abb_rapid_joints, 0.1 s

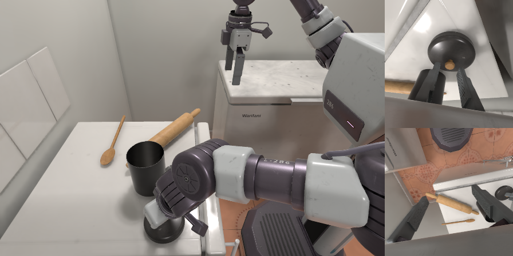R joints 139 25 -107 108 -80 42 168, 440 -130 282, 1 0 -100, -5 100 0, 102. L joints 105 36 -123 80 -43 18 90, 651 209 46, 25 -32 -91, 78 62 0, 38. Torso joints 677. Camera 586 499 563, -3 -78 -63, -100 3 1
T_ROB_R: MoveAbsJ [138.6,24.8,-107.4,108.4,-80.5,42.1,167.9], vmax, fine, tool0;
T_ROB_R: g_MoveTo 101.5;
T_ROB_L: MoveAbsJ [105.3,35.7,-122.8,80.1,-43.3,17.9,89.7], vmax, fine, tool0;
T_ROB_L: g_MoveTo 38.0;
Set_torso [676.8];

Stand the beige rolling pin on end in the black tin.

T_ROB_R: MoveAbsJ [137.4,23.3,-116.0,103.9,-72.8,38.7,156.8], vmax, fine, tool0;
T_ROB_R: g_MoveTo 97.5;
T_ROB_L: MoveAbsJ [111.2,39.0,-122.4,85.4,-47.2,19.1,90.9], vmax, fine, tool0;
T_ROB_L: g_MoveTo 46.0;
